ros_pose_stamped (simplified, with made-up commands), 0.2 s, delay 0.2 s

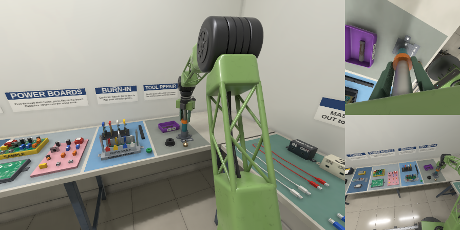R 818 -40 879, 0 0 -100, -66 -76 0, 42. Base. Head -10 22. Camera 31 179 1248, 91 -16 -37, -17 -99 0
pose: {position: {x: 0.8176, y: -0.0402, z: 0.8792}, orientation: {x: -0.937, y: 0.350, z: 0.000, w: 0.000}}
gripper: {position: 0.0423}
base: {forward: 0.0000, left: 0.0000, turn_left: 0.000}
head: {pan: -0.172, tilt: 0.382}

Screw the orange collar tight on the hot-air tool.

pose: {position: {x: 0.8178, y: -0.0391, z: 0.8793}, orientation: {x: -0.813, y: 0.582, z: 0.000, w: 0.000}}
gripper: {position: 0.0331}
head: {pan: -0.175, tilt: 0.382}
